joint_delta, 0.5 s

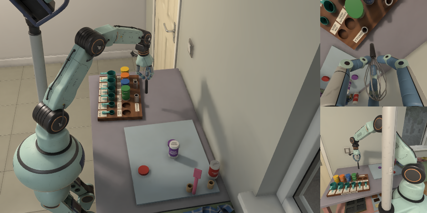R joints -38 32 80 -9 61 33, 471 342 223, 9 -2 -100, 98 15 9, 16, tips 0 -15 147, 15 9 146, -14 8 147. Torso joints 308. Base. Camera 223 -1117 1344, 17 72 -67, 98 -19 4

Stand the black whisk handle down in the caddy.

R394594353501567559485t499512494i494495497m513489491 B500500500
